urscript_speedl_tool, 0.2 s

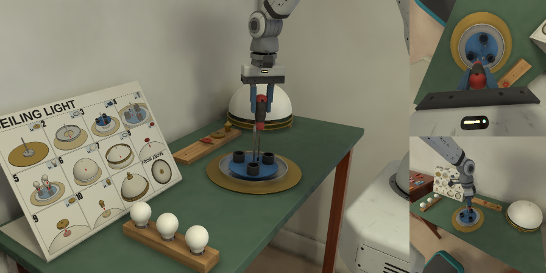R 154 309 998, 0 100 0, -100 0 -7, 31. Base. Camera 497, 0 37 93, 100 1 0

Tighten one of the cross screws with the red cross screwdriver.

speedl(in_tool([0.001, 0.004, 0.001, -0.02, -0.02, 1.98]), a=5)
rq_move(205)
set_base([0.000, 0.000, 0.00])
